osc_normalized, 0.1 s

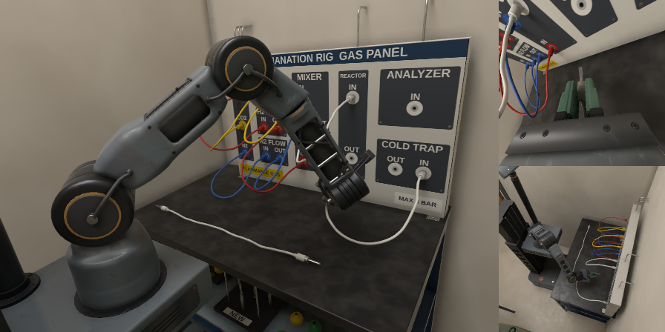R 586 -191 117, 80 46 -38, 22 -82 -53, 14. Base. Camera -157 -483 485, 74 57 -35, 58 -81 -10

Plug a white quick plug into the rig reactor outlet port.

[0.093, 0.000, 0.047, 0.042, 0.024, -0.084, 1.00, 0.000, 0.000, 0.000]
